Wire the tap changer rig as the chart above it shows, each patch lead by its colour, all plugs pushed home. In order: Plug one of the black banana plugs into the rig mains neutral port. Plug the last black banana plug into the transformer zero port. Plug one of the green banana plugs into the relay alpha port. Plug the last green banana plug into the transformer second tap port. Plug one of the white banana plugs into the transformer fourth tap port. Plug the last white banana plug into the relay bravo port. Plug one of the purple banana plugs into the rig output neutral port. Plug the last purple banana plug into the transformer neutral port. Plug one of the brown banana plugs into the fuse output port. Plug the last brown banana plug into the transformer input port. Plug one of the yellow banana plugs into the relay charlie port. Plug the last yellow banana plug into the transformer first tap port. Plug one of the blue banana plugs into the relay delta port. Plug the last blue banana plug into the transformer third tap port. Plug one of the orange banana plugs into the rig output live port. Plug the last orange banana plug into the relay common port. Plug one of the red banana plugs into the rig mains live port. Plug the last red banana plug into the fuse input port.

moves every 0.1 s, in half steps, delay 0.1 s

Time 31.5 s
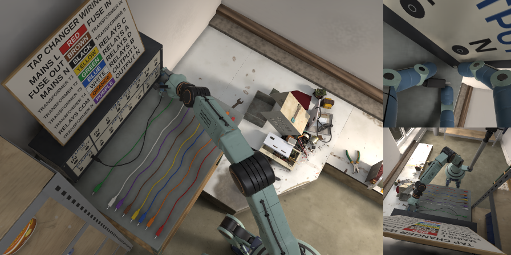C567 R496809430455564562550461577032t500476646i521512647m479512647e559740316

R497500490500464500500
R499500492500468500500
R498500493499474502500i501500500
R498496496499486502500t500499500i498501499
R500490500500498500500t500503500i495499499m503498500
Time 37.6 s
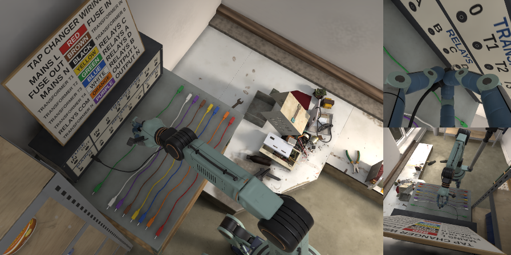C567 R472779365441566546527462588003t500488645i503502641m489507646e571716279

R443500501500484500500
R459506511500490500500t499515491i498499499m516480485
R478504508500494503500t499513493i501501501m513482487
R492502504t499510495i504502503m511485490
Rt499511494
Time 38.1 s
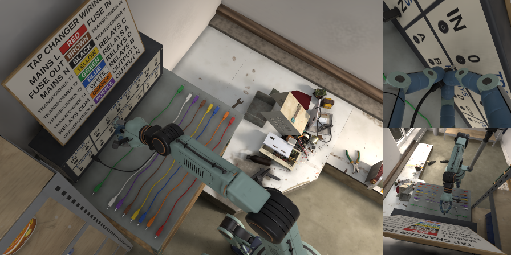C567 R459778364435565539515461591003t500488645i503502641m489507646e564719284

Rt499511494
Rt499509496i497498498m510489493
Rt499507497i498499498m507491494
R499498502498500496500
R496498505493498489500t499508496i502501501m507489494
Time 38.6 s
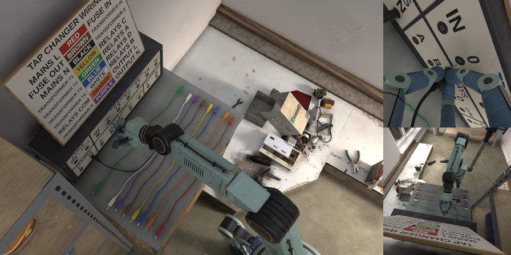C567 R458778364434565539515461591005t500487645i505503642m490508646e564719284

R495498506490498484500t499510495i499500500m509487493
R495498506t499511494i498499498m511486491
R495500506t499508496i498499499m508489494
R493500505t499507496i501500500m507489494
R493500505t499509495i499500500m509487492
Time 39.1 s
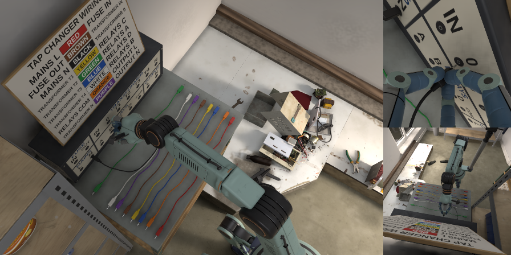C567 R457778366439572534512465593004t500488645i504503641m489508646e561722287

R492500504t499510495i498499499m511486492
R492500504t499510495
R495500503t499512494i496498498m512485490
Rt499513493i495497496m514484488
Rt499515492i493496495m516483487
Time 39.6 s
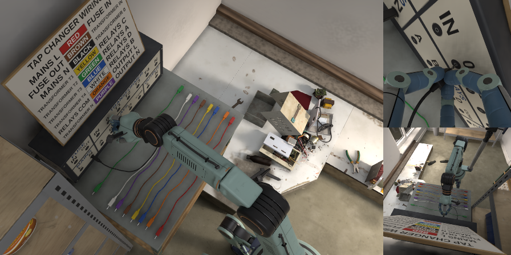C567 R456778366439572534512465593004t500488645i503502641m489507646e560723288

Rt499515492
R497502500t499515492
R505502497t499515492
R511502493t499516492i495497497
R509500492t499513493i500499500m513485489
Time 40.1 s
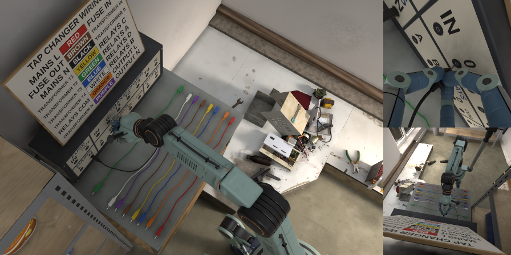C567 R457778366439572534512465593002t500487645i502501640m489507645e560722288

R504498495t499511494i503501502m511486491
Rt499511494
R500500500t499511494
Rt499511494
hold
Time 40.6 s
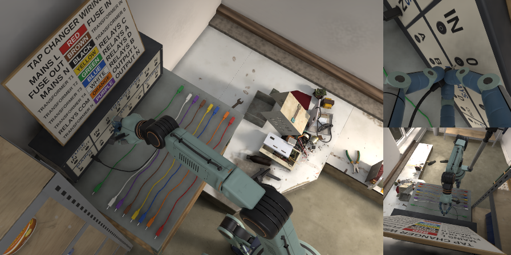C567 R458778365439571535512465593004t500488645i504502642m489507646e561722287

R500500500502498501500t499511494m510486491
R500502500505494509500t499507497i504502502m506491495
R500502500510492516500t499506497
R500502503t499507497i499500500m507491495
R498500503
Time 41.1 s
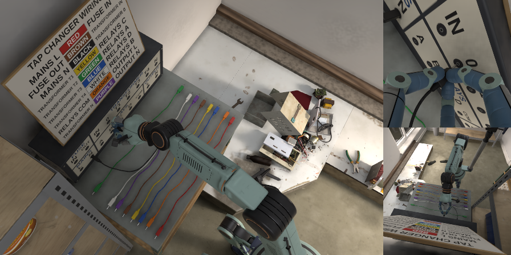C567 R458778365433565535511461592007t500487645i507504643m489508646e563720286

R495502503
R493502505
R491500505
R492498504
Rt499508496i501500500m507489494
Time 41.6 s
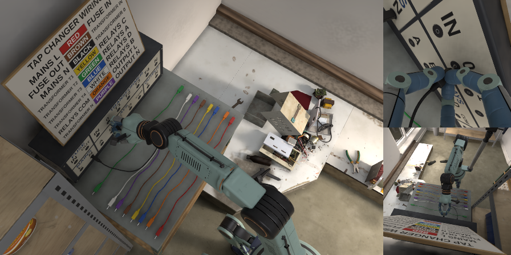C567 R456778366433565535510461592005t500487645i504503642m489508646e562721287

Rt499510495i497498498m510488493
Rt499511494i495497496m512487491
Rt499513493i493496495m514486490
R498502503t499515491i492495494m516483487
R493502505t499513492i494496496m515484488
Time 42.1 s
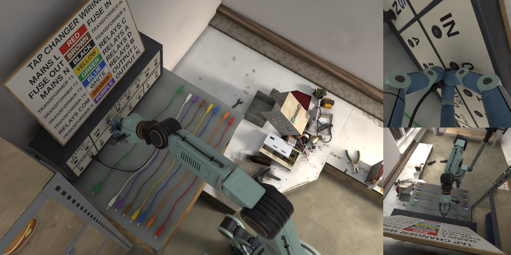C567 R456778366433565535511461592003t500488645i503502641m489508646e562721287

R488502506500502500500t499515491i492495494m517483486
R485504509t499517491i491495494m519482485
R485504509t499518490i490494493m520482484
R484504510t499518489m520482483
R483506509t499518489
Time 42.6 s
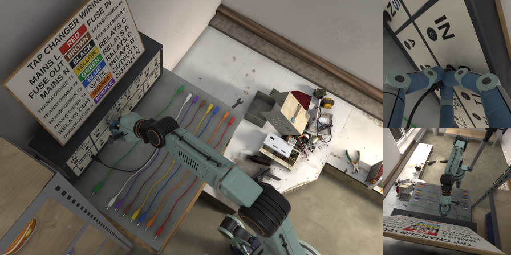C567 R454778368433565536511461592002t500488645i502500640m488506645e560723288

R487506507t499518489i491496494
R491506505t499519489m521483484
Rt499519489i491495494m522483483
Rt499519489
R492506504t499513493i494497496m515488490
R496502502t500503498i498499499m504497498
R500500500t500498500i501501500m499501500
R503500500t500498500i502501500m498501500
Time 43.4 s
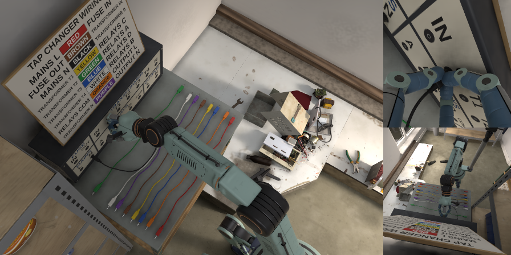C567 R453778368433565536511461591003t500487645i502500640m488506645e560723289

R505500497m499500500
R511498493t500499500i502501501m499500500
R516490490t500498500i503502501m498500500
R524480486
R532472482500496500500t500499500i502501500
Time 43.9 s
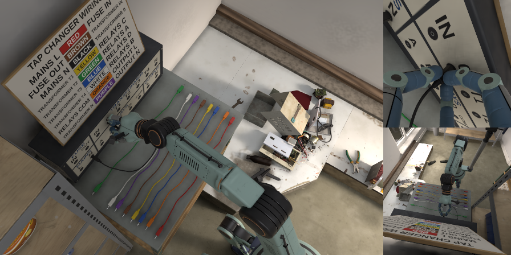C567 R455777367433565536511461591008t500484645i504502640m485508646e562721287

R539464472498486499500t500499500i506503502m499501500
R540464465500476497500t500498501i509505504m498502500
R526478457501468496500t500497501i509506505m498502501
R510494452498464496500i507505504
R501506450498462496500i505503503
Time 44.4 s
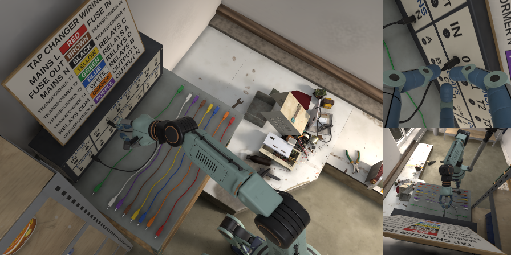C567 R464769358429566525496461592018t500481646i513507644m483509646e570717281

R498510448501462496500
R496510446501462496500i502501501
R496510446498462496500
R497510449498462496500
R497510449498462496500
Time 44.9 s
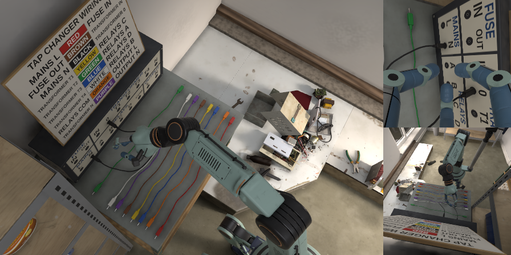C567 R464771343427569499463462585024t500480646i517510647m482510647e570717281

R495510448498462496500
R495510448500462497500
R494514449500464497500
R486524456498464496500
R471544472498468496500
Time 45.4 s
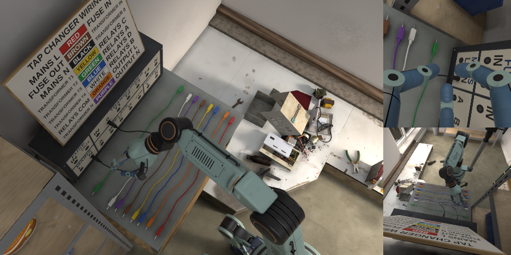C567 R463774328434571474435463566024t500480646i517510647m482510647e566718284

R461564492500476497500
R456568511
R457564522
R464554523500500500500
R475540516
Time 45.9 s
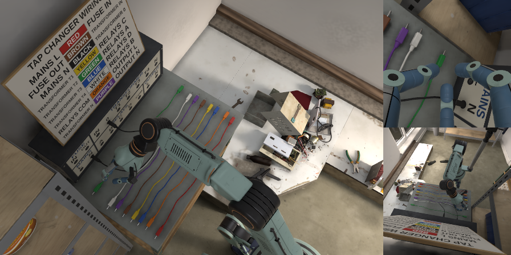C567 R453789326442572463423465554024t500480646i517510647m482510647e554728293

R488520509
hold
hold
hold
hold
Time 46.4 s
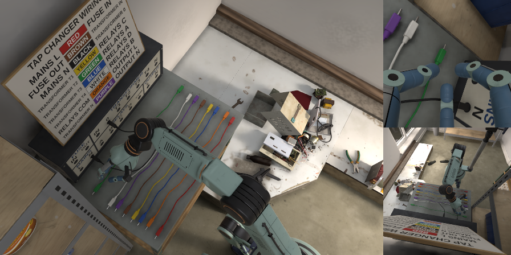C567 R450795329442572463423465554024t500480646i517510647m482510647e551731296

R483516489500502500500
R466532478
R459540475500502500500
R463538479500504500500
R474536485
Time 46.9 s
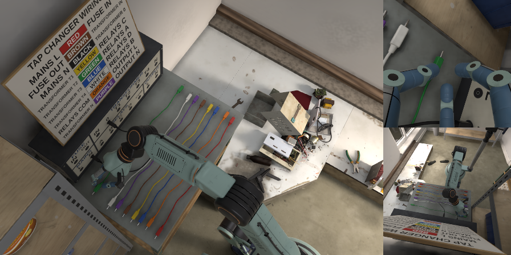C567 R443802324441572464424466555024t500480646i517510647m482510647e547733296

R486534489
R494532495
R498528499
R500518500
R499508502m499500500
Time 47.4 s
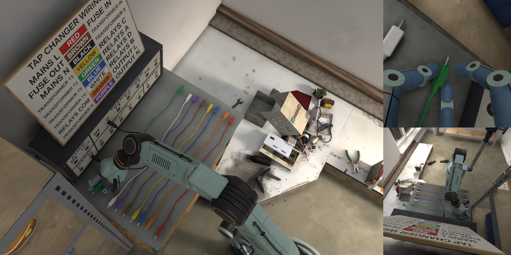C567 R440810322441572465424465556023t500481646i517510647m483510647e544736296

R499506502t500498501
R499506502
Rt500502501i496498500m504498500
hold
Rt500503501i496498500m504497500
Rt500503501i495497500m504497500
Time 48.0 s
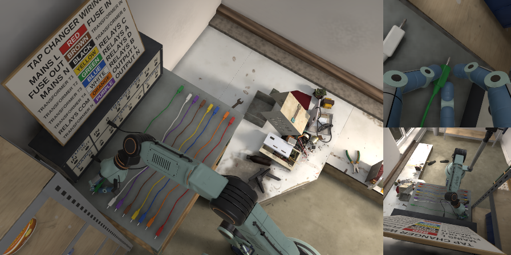C567 R440810322441572464424466556017t500484646i515508647m486509647e544736296

Rt500501500i496498499m503497499
Rt500508496i488493493m512492493
Rt500515492i481489488m520488487
Rt500516492i482490488m521487486
R500500500
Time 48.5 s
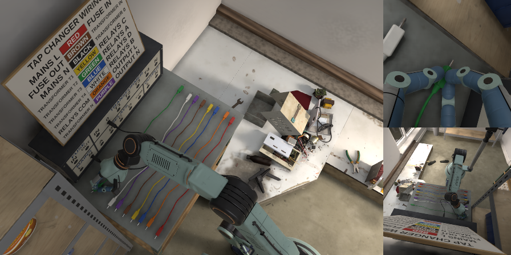C567 R440810322441572464424466556004t500488645i505503642m490508646e544736296

R499494502
R499484502i488493492
R503472502t500512494i492495495m515488490
R508466503t500509496i497498498m512490493
R506478502m511491493
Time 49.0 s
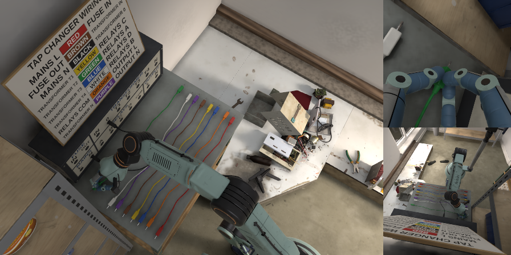C567 R440806323441572464424465556002t500488646i502501641m491508646e545735296

Rt500508496i498498499
Ri498499499m510491494
Rt500507496i499499499m509492494
R503496500500502500500t500507497i499500500m508492495
R524484496504512498500
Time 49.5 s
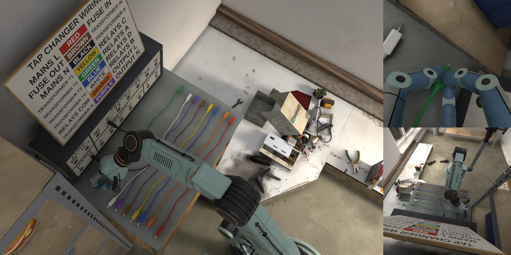C567 R441804323441572464425466556003t500487646i502501641m490508646e546735296

R545470492510522497500
R553458494512528497500
R547456501511532499500t500508496i498499499m509492494
R541456509510536500500i497498498m510491493
R535458514510536500500
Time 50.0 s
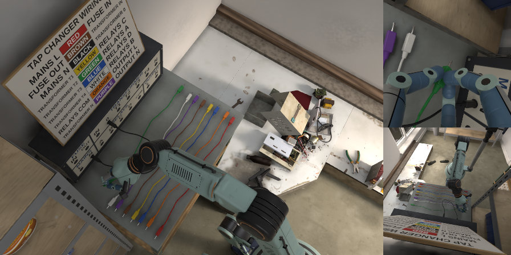C567 R452795323435575486440461569003t500487646i502502642m490509646e559722285

R525462520510536500500
R519464525510536503500
R516464528511536506500
R515464530509536505500t500505497i501501500m506494496
R514466531509536505500t500506497i500500501m507493495
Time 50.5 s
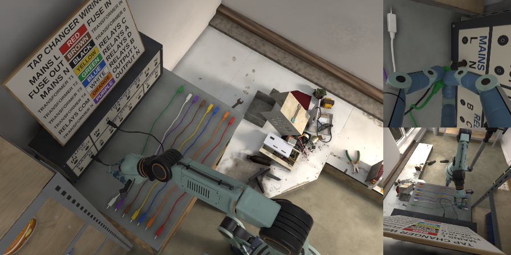C567 R458784330433573516467452581003t500487646i502501642m490508646e571715276

R512466530511536506500t500507497i499499500m509492495
R512466530509536507500t500510495i495497497m512490492
R511466531509536507500
R501478534511536509500t500509495m511491493
R488494534513536510500i496498498
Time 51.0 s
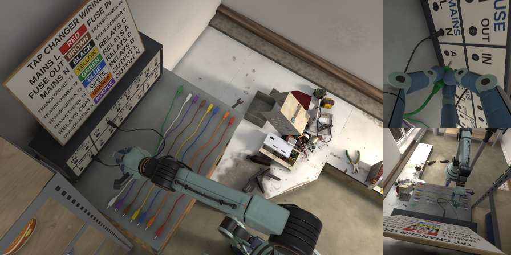C567 R461775340439566544498444583003t500487646i502501642m491508646e575713273

R472522536516530512500
R458548534517524514500
R464566523513516510500
R479570517506510505500
R490570515503506502500
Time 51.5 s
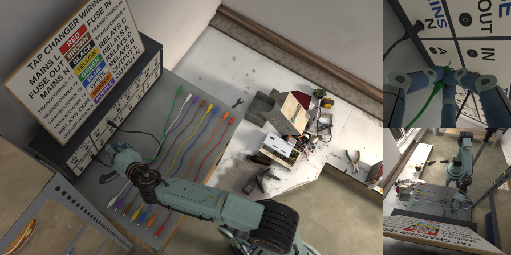C567 R454785348445554564521435573002t500487646i502501642m491508646e565718277

R492568517t500505498i499500499m506493496
R488554516
R486538515
R490520510
hold
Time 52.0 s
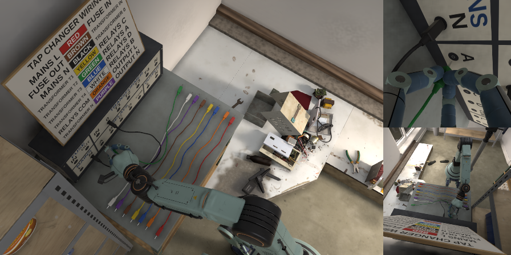C567 R451799352446553565523435572003t500487646i503501642m491508646e555723281

hold
hold
R499500502500504500500
R496502502498508499500
R495502503498506499500
R495500503
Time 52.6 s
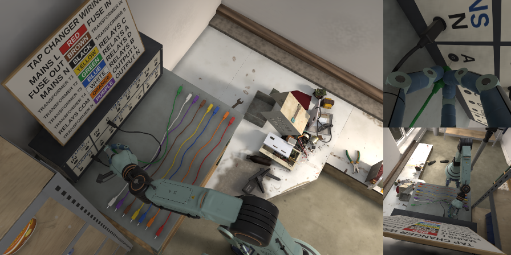C567 R450800353448554566525435572003t500487646i503501642m491508646e554724282

R495498503
R492500504
R491500505
R492500507
hold
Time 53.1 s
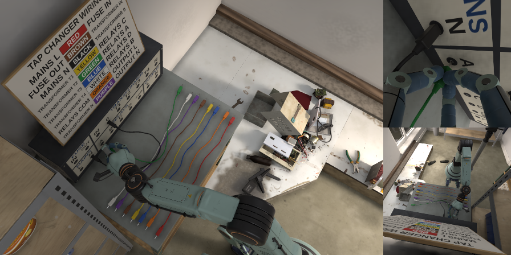C567 R448799354449554567526435572003t500487646i503501642m490508646e552725282

Rt500507497m507493496
Ri497499499m508493495
Rt500509496i496498498m510492494
Rt500511495i493496496m513490492
R492502504t500515492i488493491m519487487
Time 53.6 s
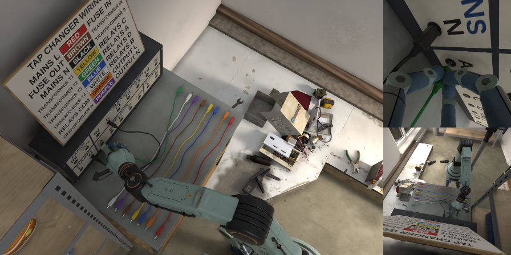C567 R448799354449554567526435572003t500487646i502501642m490508646e552725283

R489502507500502500500t500515491
R488504509
R487504510t500516491i490494492m519486486
R486504512
R486506512t500516491i489494492m518485485
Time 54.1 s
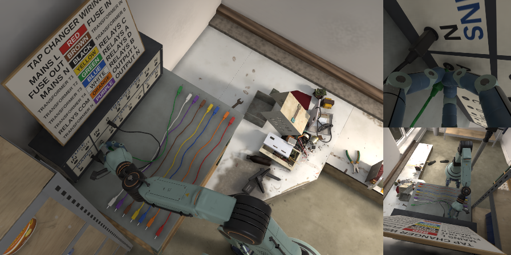C567 R446799355449554567526435572000t500489645i501500640m494509645e550726283

R490506510i488494492m518484485
hold
R494506508
hold
R495506506i489494492m518486486
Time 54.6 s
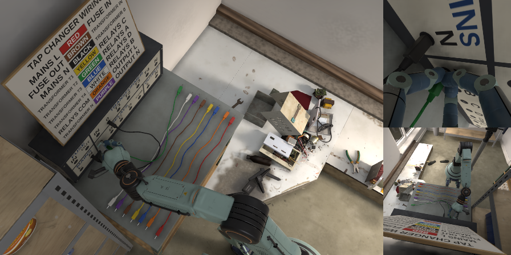C567 R444799356449554567526435572000t500489645i500500640m495509644e549727284

R499504502t500511495i495497497m512489491
R503502500t500500499i506504503m500496498
R504500498t500493502i515509506m491501502
R506500499t500492502i515509506m490501502
R510502497498496493500t500493502
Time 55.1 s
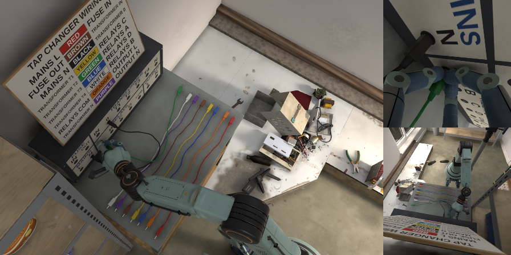C567 R445799355449554567526435572008t500486646i508504643m492510645e549727283

R514502495493492487500t500495501i507504503m493499501
R515502494491492485500i504503502
R515502494491492485500t500501500i501501501m498498500
R515502494491490485500
R515502494491490485500
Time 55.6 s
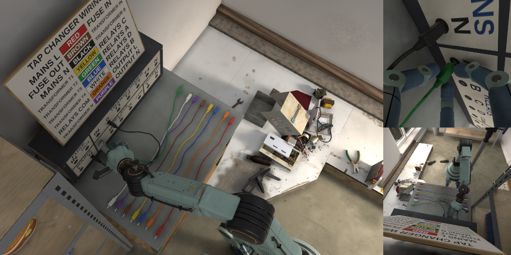C567 R449800354452564560514438577022t500480647i516510647m484509647e552725283

hold
hold
R500500500498500499500
hold
hold
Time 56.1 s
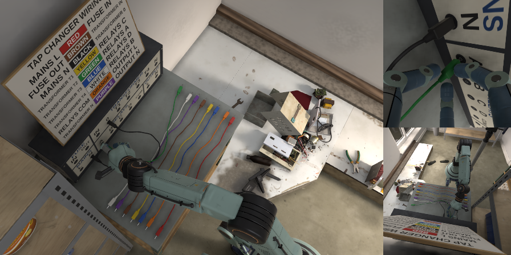C567 R450800353453568556507440580021t500482647i516509647m484509646e553725283

Rt500506500i495497500m504498500
hold
Rt500506499i495497499m504498500
Rt500501499i498499499
Rt500505497i493495496m506497497
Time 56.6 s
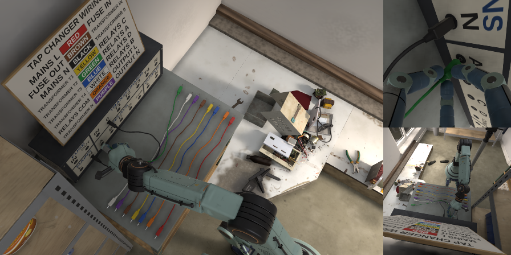C567 R451800353453569556507440580012t500487647i512507647m488507647e553725283

Rt500506497i492495495
R500500500t500505498i493496496m505497497
R497498500
R494498501i496498499
R493500502t500504498i497499499
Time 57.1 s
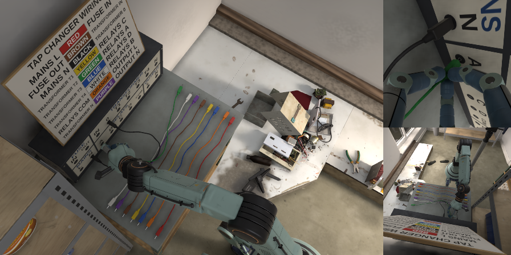C567 R450800353453569556508440580005t500488646i508505644m490506645e553725283

R492502504i498499500
R489502507i499499500
R487502510t500505498
R484504510
R483504512
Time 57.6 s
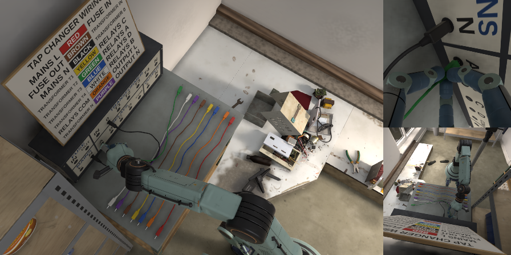C567 R449800353453569556507440580005t500488646i507504645m489505645e552725284

hold
Ri501500501
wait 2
R496502505t500503499m503499499
R500500500t500499500i499500499m501500500
R501500498t500498500i501501499m498501500
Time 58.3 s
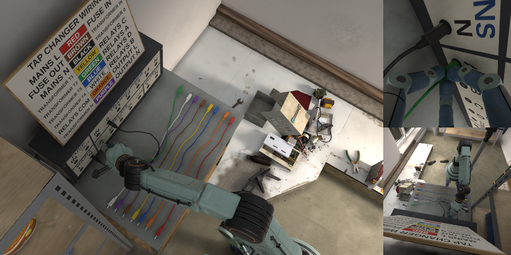C567 R448800354453569556507440580007t500487646i508504645m489505645e551726284

R504500498t500496500i503502499m496502500
R512496491i504502500
R518488484t500497500i505503501
R520484480i505503502m499501501
R519486482m499502501
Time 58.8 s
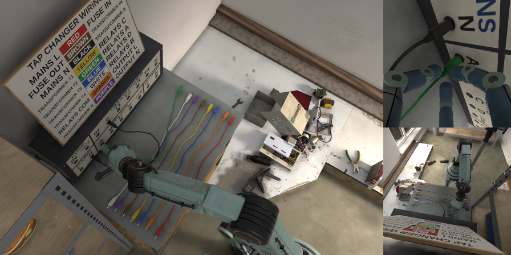C567 R451798351453568556508440580015t500483646i512507645m485507645e554724283

R511494489t500499500i503502501
Ri502501501
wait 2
Ri499500500
Rt500503499i496497498m504499499
hold
R504500498t500502499i498499499m502499499
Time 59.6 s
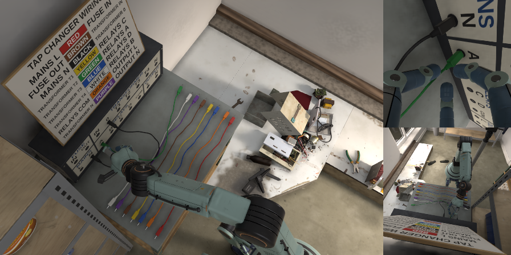C567 R453797349453569556507440580018t500482646i515509646m485508646e557722281

R505500497t500498501i502501501m498501501
R508498493t500497501i504503501m496502501
R513494490t500495501i505503501m495503501
R522486484
R525478481t500498500
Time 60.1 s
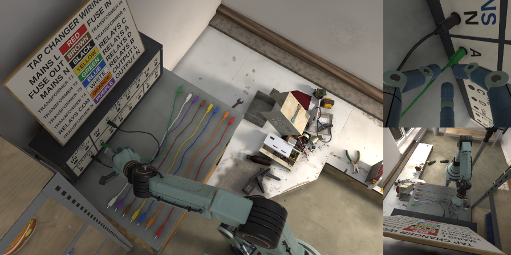C567 R455796348453568556507440580021t500481646i516509646m484509646e559721280

R500464497
R473450515
R481430508500504500500
R509416492500508503500
R540418485499518504500
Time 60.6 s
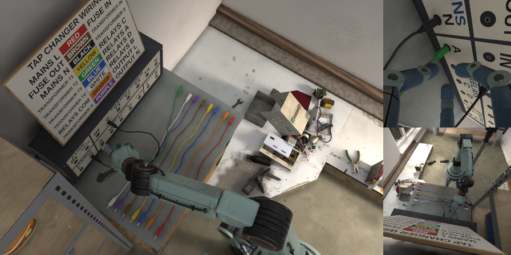C567 R455784347454569556508440580025t500479646i517510646m482511646e562719279

R556438490498528506500
R556470516497532508500
R551494545498536509500
R546508561499536507500
R543510565499536507500
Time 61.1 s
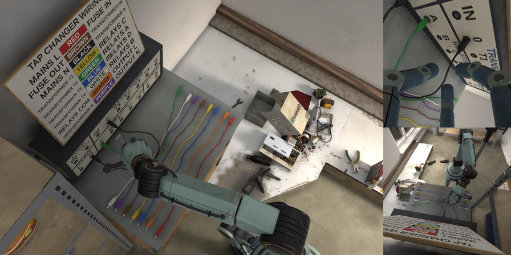C567 R468771350465567565532443576025t500479646i518510646m482511646e570715275

R543510565497536508500
R545510566497538508500
R545510566499538507500
R545512566499538507500
R543510565499536507500
